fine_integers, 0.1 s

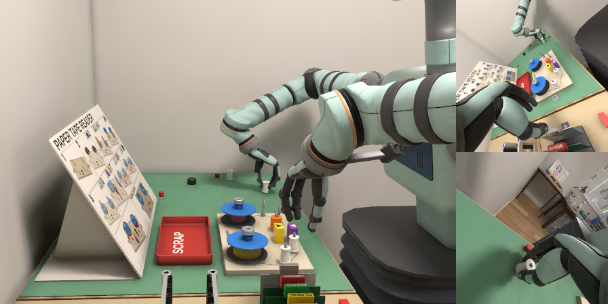R 302 -432 28, 0 0 -100, -97 25 0, 13, tips 13 25 105, 20 50 106, 6 51 106. L 352 170 172, 0 0 -100, -35 94 0, 33, tips 13 -17 104, 18 -62 105, 3 -62 105. Base. Camera 530 802 438, -9 -97 -25, -100 8 3
30194,-43179,2800,-19264,24795,-42,1251,1292,2510,10512,2045,4989,10596,586,5053,10607,35246,17036,17228,-5530,30890,-14,3305,1305,-1675,10429,1802,-6231,10526,325,-6248,10530,0,0,0

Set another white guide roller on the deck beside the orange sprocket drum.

30246,-42307,4646,-19050,24966,-26,0,1392,3610,10112,1945,4689,10396,486,4653,10307,35220,17042,17238,-5529,30889,-19,3300,1318,-1658,10428,1799,-6237,10524,328,-6255,10527,3,-20,-2
